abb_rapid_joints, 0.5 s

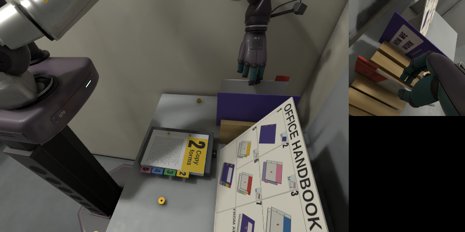R joints -47 75 -41 44 15 82 114, 621 273 197, 0 16 -99, 0 -99 -16, 16, tips 15 31 125, 23 63 125, 7 62 126, -10 40 66, -22 39 60. Torso joints 804. Base. Camera 535 -267 586, -25 64 -72, 97 22 -13
MoveAbsJ [-47.1,74.6,-41.1,44.3,15.4,82.0,114.5], vmax, fine, tool0;
g_MoveTo 16.1;
Set_thumb [14.6,31.3,124.7];
Set_index [23.4,62.6,125.3];
Set_middle [6.7,62.1,125.5];
Set_ring [-10.3,40.0,65.7];
Set_little [-21.7,38.6,59.9];
Set_torso [804.4];
Set_base [0.0,0.0,0.0];

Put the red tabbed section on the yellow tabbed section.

MoveAbsJ [-47.1,76.4,-40.8,44.3,15.5,80.1,115.5], vmax, fine, tool0;
g_MoveTo 16.6;
Set_thumb [14.7,31.2,124.8];
Set_index [23.5,62.5,125.3];
Set_middle [6.7,62.1,125.6];
Set_ring [-10.3,39.9,65.6];
Set_little [-21.4,38.6,59.9];
